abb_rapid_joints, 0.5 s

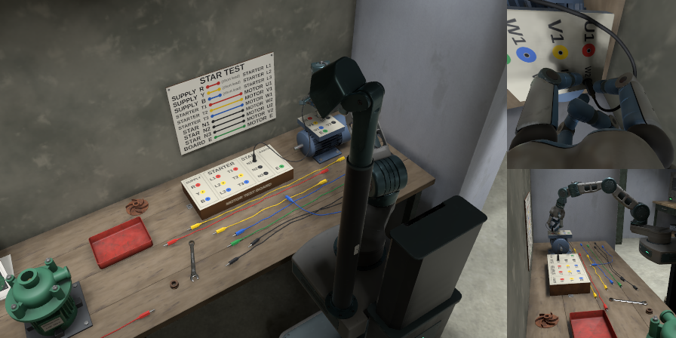R joints 58 -48 46 63 20 48 15, 707 -330 943, 31 -29 -91, 65 -63 42, 0, tips 0 -35 158, 17 0 153, 0 -23 99, -19 0 155. Torso joints 566. Base. Camera -532 624 2006, 67 -32 -67, -49 -87 -7
MoveAbsJ [57.8,-47.6,45.6,62.8,20.5,48.4,15.3], vmax, fine, tool0;
g_MoveTo 0.0;
Set_thumb [0.0,-34.9,157.9];
Set_index [17.4,0.0,153.4];
Set_middle [0.0,-23.4,98.5];
Set_ring [-18.6,0.0,154.7];
Set_torso [565.8];
Set_base [0.0,0.0,0.0];

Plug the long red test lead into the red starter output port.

MoveAbsJ [57.1,-46.5,44.7,61.9,20.7,50.6,15.3], vmax, fine, tool0;
Set_thumb [0.0,-34.1,157.8];
Set_index [20.4,0.0,157.7];
Set_middle [0.0,-23.4,98.9];
Set_ring [-19.5,0.0,157.2];
